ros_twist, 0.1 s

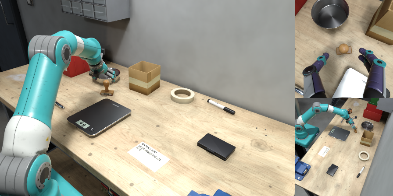R 573 316 98, 50 31 -81, 52 -85 0, 69, tips 0 -42 123, 10 41 123, -10 42 123. Camera -41 -447 560, 67 55 -51, 64 -77 1

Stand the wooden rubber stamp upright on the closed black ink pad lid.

twist: {linear: {x: 0.047, y: 0.026, z: -0.081}, angular: {x: 0.00, y: 0.00, z: 0.00}}
gripper: {position: 0.048}
thumb: {thumb_x: 0.000, thumb_y: 0.000, thumb_z: 0.000}
index: {index_x: 0.000, index_y: -0.010, index_z: -0.002}
middle: {middle_x: 0.000, middle_y: -0.015, middle_z: 0.000}
